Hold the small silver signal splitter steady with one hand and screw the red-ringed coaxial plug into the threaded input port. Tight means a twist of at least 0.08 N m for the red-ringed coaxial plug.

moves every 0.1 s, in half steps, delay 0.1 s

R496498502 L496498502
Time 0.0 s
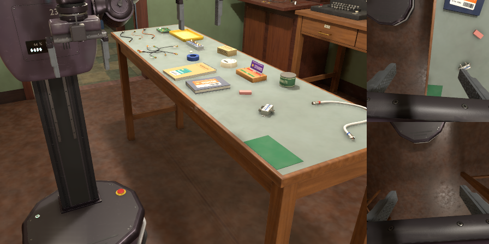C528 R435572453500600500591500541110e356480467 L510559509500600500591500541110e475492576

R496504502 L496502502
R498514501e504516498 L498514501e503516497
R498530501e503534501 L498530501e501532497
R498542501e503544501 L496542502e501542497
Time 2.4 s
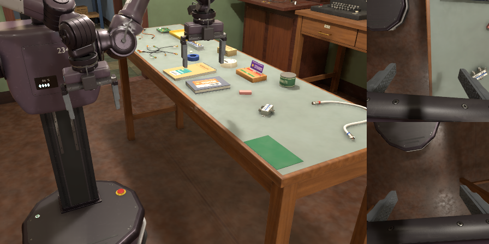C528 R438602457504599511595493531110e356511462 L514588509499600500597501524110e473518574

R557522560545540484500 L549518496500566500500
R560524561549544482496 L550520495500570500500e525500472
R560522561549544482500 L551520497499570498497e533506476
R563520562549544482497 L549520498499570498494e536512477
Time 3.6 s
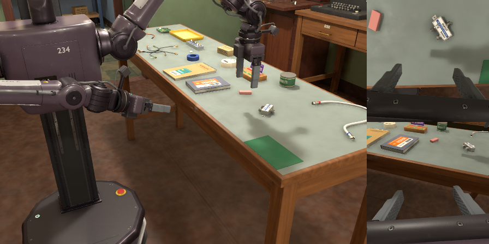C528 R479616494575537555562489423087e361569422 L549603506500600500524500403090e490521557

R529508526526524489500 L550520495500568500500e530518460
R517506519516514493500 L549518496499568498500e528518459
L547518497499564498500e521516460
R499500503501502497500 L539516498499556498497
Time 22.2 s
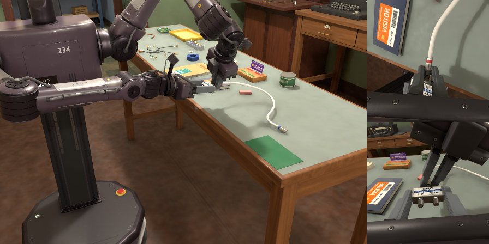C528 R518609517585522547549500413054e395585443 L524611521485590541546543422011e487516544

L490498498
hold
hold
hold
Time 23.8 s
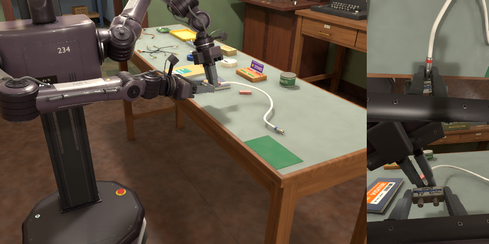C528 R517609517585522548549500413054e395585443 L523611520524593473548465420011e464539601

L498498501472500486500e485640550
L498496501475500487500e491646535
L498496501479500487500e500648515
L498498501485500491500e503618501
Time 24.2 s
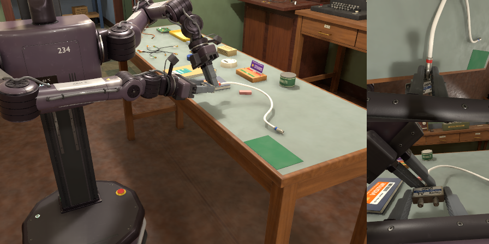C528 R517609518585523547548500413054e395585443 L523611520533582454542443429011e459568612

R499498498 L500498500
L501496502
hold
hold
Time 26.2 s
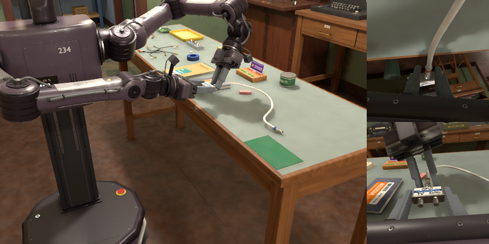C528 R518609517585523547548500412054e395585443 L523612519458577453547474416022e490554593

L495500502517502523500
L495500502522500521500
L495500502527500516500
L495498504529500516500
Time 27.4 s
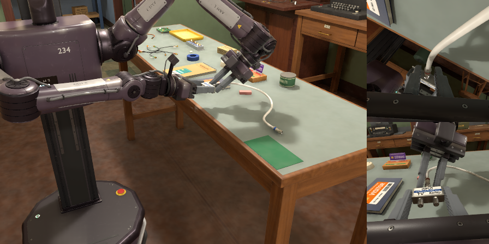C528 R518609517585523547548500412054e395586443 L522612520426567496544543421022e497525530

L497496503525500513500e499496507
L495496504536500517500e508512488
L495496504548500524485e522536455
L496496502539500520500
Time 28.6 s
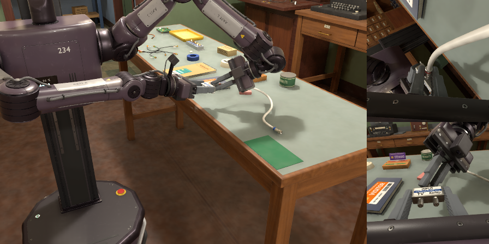C528 R518609517585523547548500412054e395585443 L522612521415549516532575442010e498528525

L499500498430500461500
L500500496422500458500
L502500495422500458500
L502500495422500458500
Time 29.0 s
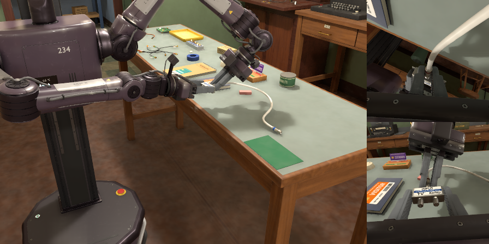C528 R518609517585522547549500413054e395585443 L522612520432572485547526416010e489519553

L502498495422500458500
L500496496422500458500
L500496496421500456500
L500494496421500456500e466572592
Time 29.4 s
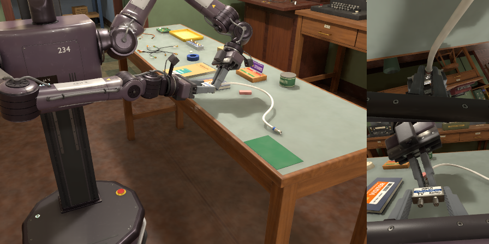C528 R518609517585523547549500413054e395585443 L522612519456568442544460420010e477525583

L501494497422500458500
L501494497434500464500
L499496498450500472500
L497496499473500484500
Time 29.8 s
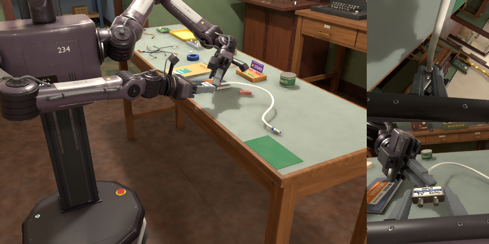C528 R518609517585523547548500412054e395585443 L523611518473536411524413457010e470543601

L497498499490500493500
hold
hold
hold
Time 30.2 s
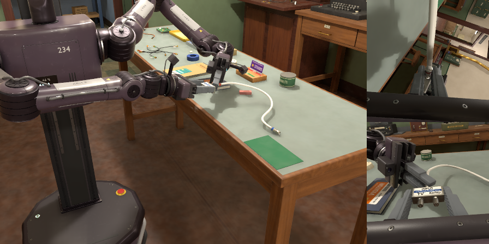C528 R518609517586523547548500412054e395585443 L523611518475526407517406469010e469548604

hold
hold
hold
hold
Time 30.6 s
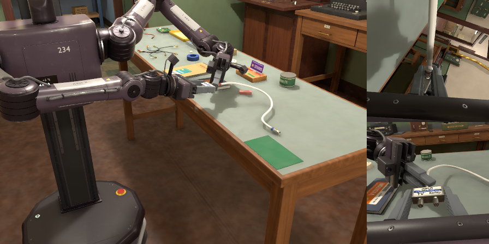C528 R518609517586523547548500412054e395585443 L523611518475526407517406469010e469548604

hold
L498498501503500501515
L498498501503500501513
hold
hold
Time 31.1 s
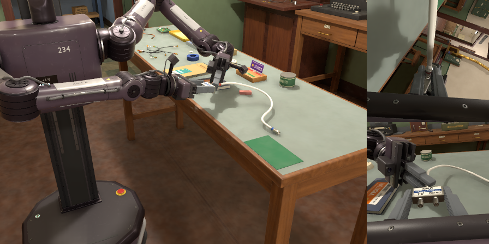C528 R518609517586523547548500412054e395585443 L523611518475527407517407469010e469548604

hold
L497498503500500500500
L497500503509500505500
L497500503532500517500
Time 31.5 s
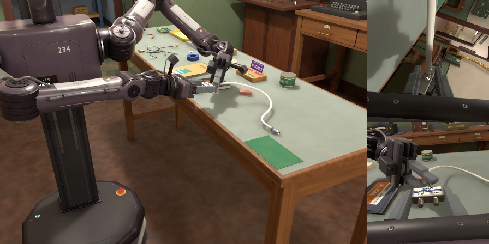C528 R518609518585523547548500412054e395585443 L523611518475527407517407469023e469548604

L497502503555500530500
L495504502575500541500
L495504504587500547500
L494502507592500549500
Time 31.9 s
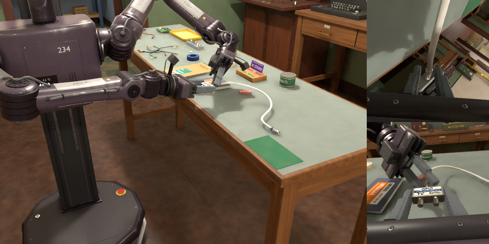C528 R518609517585523547548500412054e395585443 L523612519467553422535431437023e472533594

L494500507592502549500
L494500507584502546500
L494498505578500542500
L494498505575500541500
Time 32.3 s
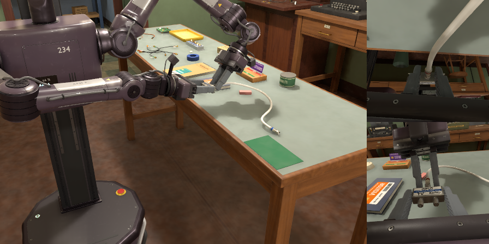C528 R518609517585523547548500412054e395585443 L522612520441574468548501413023e485520565

L494496505575500541500e554526356
L494496505569500537500e547542380
L494496507560502532500e540548408
L494498507544502524484e532542440
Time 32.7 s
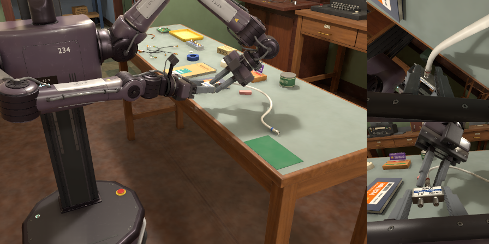C528 R518609517585523547548500412054e395585443 L522612520420559506539560430023e495523536

L495498504520500511500
hold
hold
hold
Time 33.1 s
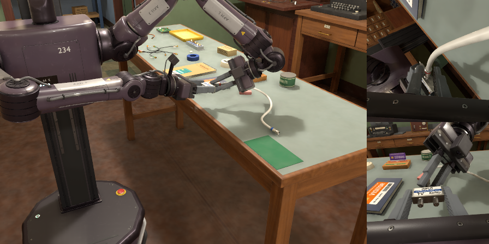C528 R518609517585523547548500412054e395585443 L521611521414548518531577444011e499528528

L498500501500500500500
L500500500491500495500
L500500500471500484490
L498500501451500474500
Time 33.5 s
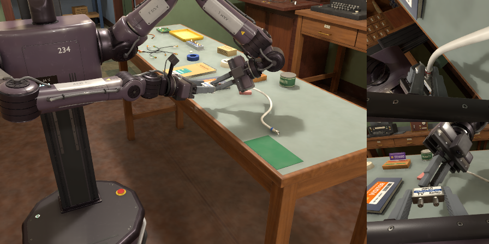C528 R518609517585523547548500412054e395585443 L521612521414548517531576443010e499528529

L497500499434500464500
L500500496425500459500
L502500495422500458500
L502500495422500458500
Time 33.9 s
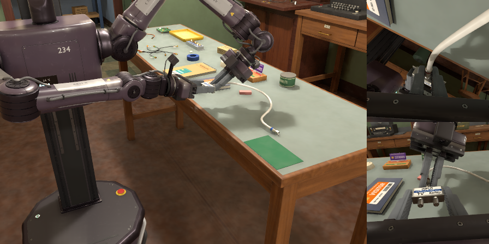C528 R518609517585522547548500413054e395585443 L522612520430570488546531417010e490519550

L502498495421500456500
L502498495421500456500
L501496497422500458500e465546599
L501496497422500458500
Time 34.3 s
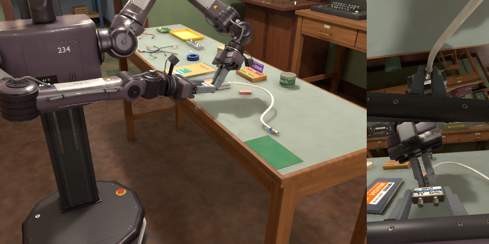C528 R518609517585523547548500413054e395585443 L522612519454569444545464418010e478522577

L500494496422500458500
L501494497430500461500
L499496498444500468500
L499496498462500478500
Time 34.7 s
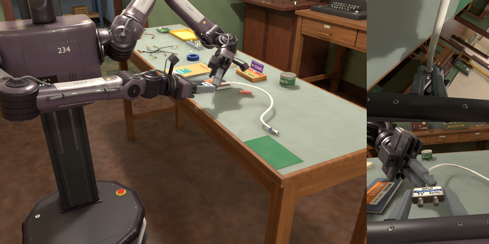C528 R518609517585523547548500412054e395585443 L523611518472539412526415454010e473537596

L499498498483500490500
L498498501
hold
hold
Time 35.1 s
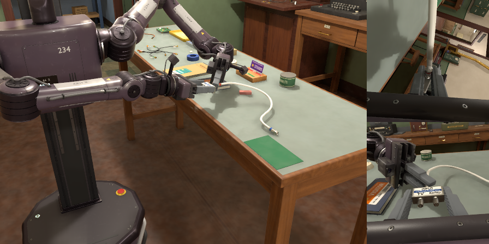C528 R518609517586523547548500412054e395585443 L523611518475525406516406471010e473545600

L498500501502500499515
L498500501502500499513
L498498501
hold
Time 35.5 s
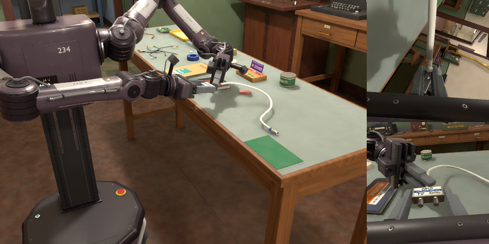C528 R518609517585523547548500412054e395585443 L523611518475525406516406470014e473545600

L496498502503500501500
L497500503520500511500
L497502503544500524500
L495502504566500536500
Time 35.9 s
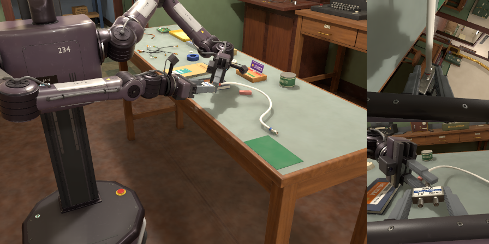C528 R518609518585523547548500412054e395585443 L523611518474530408519409465023e473542599

L495504504584500546500
L495504504592500549500
L494502507595500550500
L494500507592500549500
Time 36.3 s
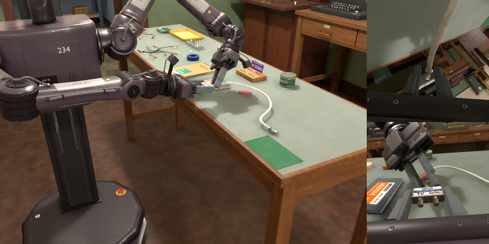C528 R517609517585523547548500412054e395585443 L523612519461562432541445427023e477524581

L494498507589500548500
L492498508589500548500
L492496506589500548500e569532355
L494496505579502544500e561550387
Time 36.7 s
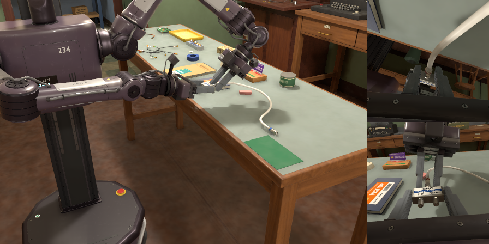C528 R518609517585523547548500412054e395585443 L522612520434573481548521415023e490519551

L497496508564502535484
L496496506540500521500
hold
hold
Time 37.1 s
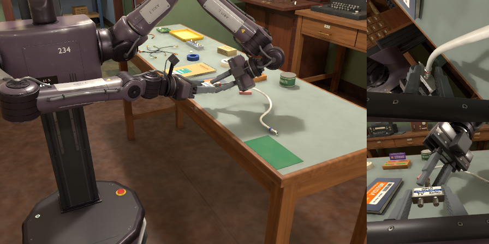C528 R518609517585523547548500412054e395585443 L522612521415550516532574442023e500528532

hold
L498500501500500500500
hold
L498500501488500492500
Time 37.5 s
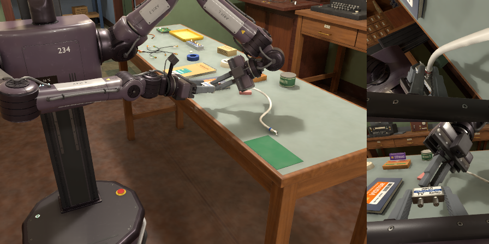C528 R518609517585523547548500412054e395585443 L521611521414548517531577444010e500529531

L498500501468500482490
L498500501448500471500
L499502498431500463500
L500502496424500457500
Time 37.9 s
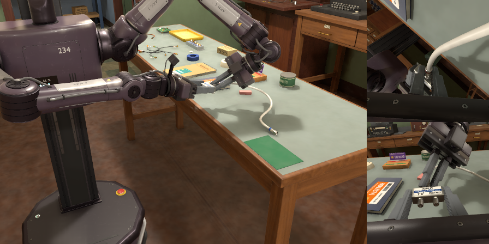C528 R518609517585523547548500413054e395585443 L522612521420560505540558429010e496523540

L500500496421500456500
L502500495421500456500
L502498495422500458500
L502498495422500458500e466526592
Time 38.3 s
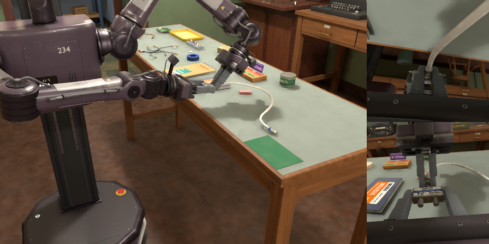C528 R518609517585523547549500413054e395585443 L522612520444574464549494413010e483519564

L500498496421500456500
L500496496421500456500
L501494497424500457500
L501496497433500462500
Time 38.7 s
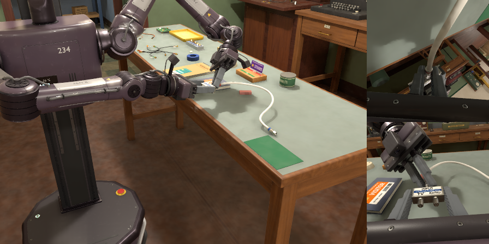C528 R518609517585523547548500413054e395585443 L523612519463559428539439431010e476527584

L499496498447500469500
L499498498467500480500
hold
hold
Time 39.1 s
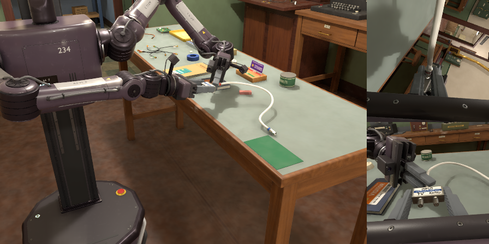C528 R518609517585523547548500412054e395585443 L523611518475526407517406469010e476541596

L498500501500500500500
L498500501500500500515
L499500503502500499513
hold
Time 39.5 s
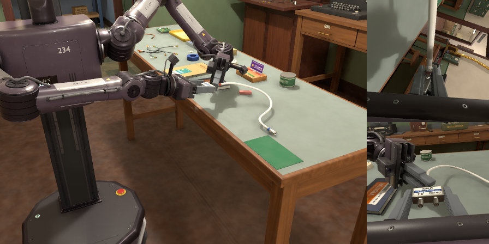C528 R518609517586523547548500412054e395585443 L523611518475525406516406471010e477542597

hold
hold
hold
L496498502506500504500
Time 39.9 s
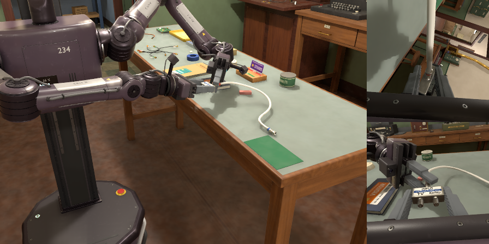C528 R518609518585523547548500412054e395585443 L523611518476526406516406470023e477542597

L496500502526500515500
L496502502550500528500
L495502504573500540500
L494504507588500546500
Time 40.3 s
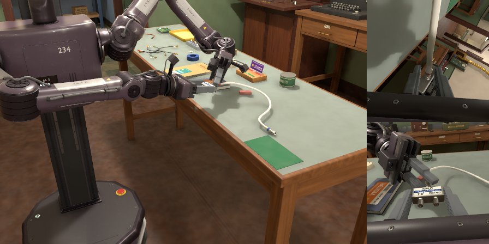C528 R518609518585523547548500412054e395585443 L523611518472540413527416453023e476534591

L494504507594500548500
L496502506595500550500
L494500507593500551500
L494498507593500551500
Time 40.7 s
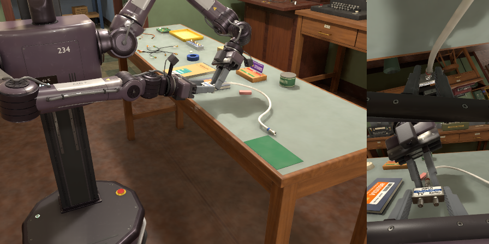C528 R518609517585523547548500412054e395586443 L522612520449573454548479415023e481519569

L492496508593502551500
L494494505589502548500
L494496505574500539500e555552397
L494496505552500529484
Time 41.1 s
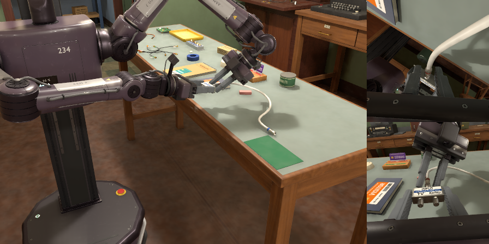C528 R518609517585523547548500412054e395585443 L522612521424565499542548423023e495523540

L496496506526500515500
hold
L496498502500500500500
hold
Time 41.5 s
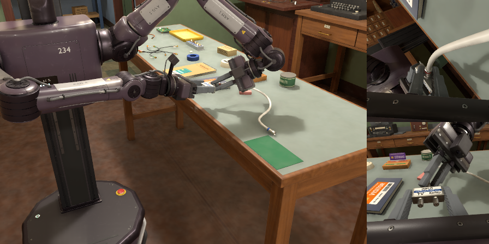C528 R518609517585523547548500412054e395585443 L522611521414548517531577444010e500528531

hold
L498500501495500498500
L496500502477500488490
L497500499456500476500
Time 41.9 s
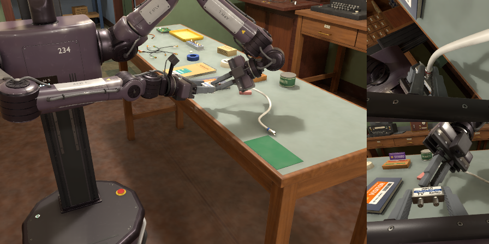C528 R518610517585523547548500412054e395585443 L522612521414549516532574441010e500528532

L497500499439500466500
L499500498427500460500
L500502496424500457500
L502500495422502458500
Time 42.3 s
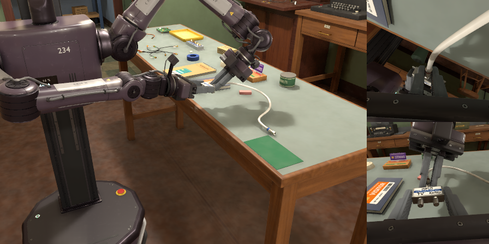C528 R518609517585523547549500413054e395586443 L522612520431571485547528416010e491520549

L502500495422502458500
L500498496422500458500
L500496496421500456500e469532593
L500496496421500456500
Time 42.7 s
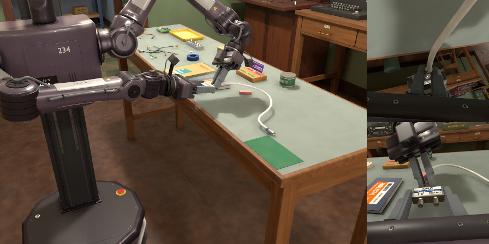C528 R518609517585523547548500413054e395585443 L523612519455568442545461419010e480520573

L500496496422500458500
L500496496427500460500
L499496498439500466500
L499496498455500474500
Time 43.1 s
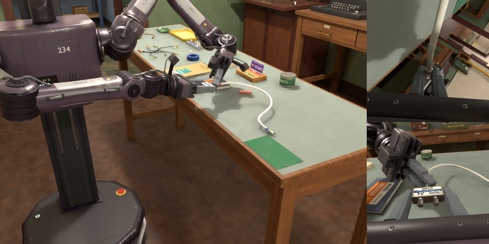C528 R518609517585523547548500412054e395585443 L523611518473537411525413456010e476533591

L497498499478500486500
L497500499494500496500
hold
hold
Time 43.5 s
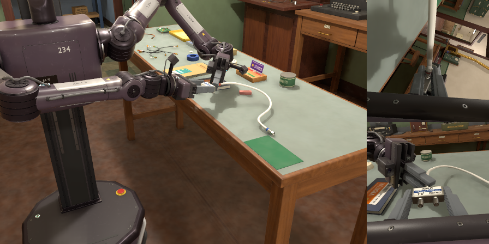C528 R518609517586523547548500412054e395585443 L523611518475525406516406471010e476542597

hold
hold
hold
hold
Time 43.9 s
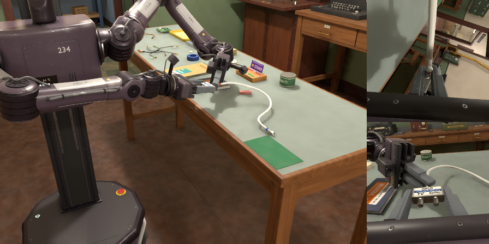C528 R518609517586523547548500412054e395585443 L523611518475525406516406471010e476542597

L498500501503500501514
L498500501503500501513
hold
hold
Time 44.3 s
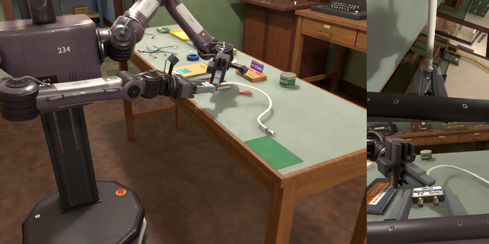C528 R518609517585523547548500412054e395585443 L523611518476525406516406471013e476542597

hold
hold
L496498502505500502500
L497500503524500514500
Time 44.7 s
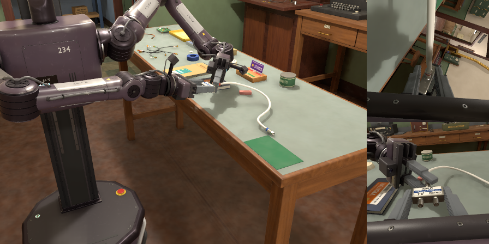C528 R518609518585523547548500412054e395585443 L523611518475526407517406470023e476542597

L497502503546500525500
L495502504571500536500
L494502505588500546500
L494504505593500551500
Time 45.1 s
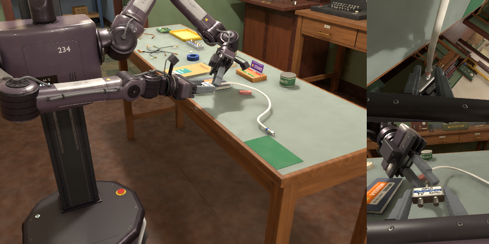C528 R518609517585523547548500412054e395585443 L523612519466555424536432436023e476529588

L496502506593500551500
L495500509595500550500
L494498507595502550500
L492496506593502551500
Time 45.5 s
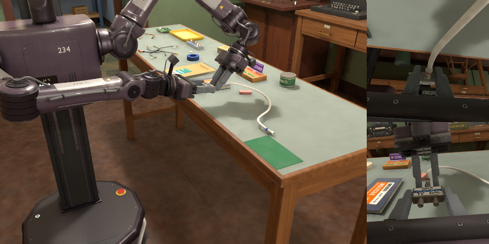C528 R518609517585523547548500412054e395585443 L522612520439574472549508413023e484518563

L494496505589500548500
L494496507575500541500e556552396
L494496505555500530484
L496496506529500516500
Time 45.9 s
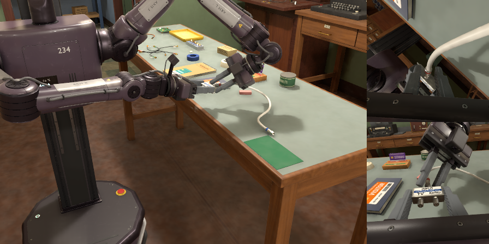C528 R518609517585523547548500412054e395585443 L522612521416553513535570438023e497525536

L495498502509500505500
L496498502
hold
hold
